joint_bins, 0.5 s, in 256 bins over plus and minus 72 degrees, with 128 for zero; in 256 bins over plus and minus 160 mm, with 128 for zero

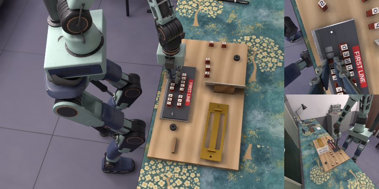R joints -15 31 -38 134 44 28 45, 351 -113 65, 0 0 -100, 97 -25 0, 13. Torso joints 325. Camera 319 -952 1270, -6 54 -84, 99 -5 -11

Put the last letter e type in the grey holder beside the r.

129 128 129 128 129 127 127 45 128
